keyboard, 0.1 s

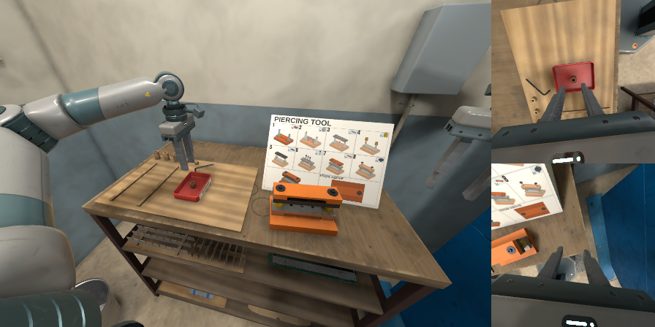R 460 248 276, 0 100 0, 81 0 -59, 50. L -212 332 501, 1 100 0, -18 1 -98, 40. Base. Head 22 33. Camera 463, 0 55 83, 100 0 0

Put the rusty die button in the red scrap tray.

L> r5
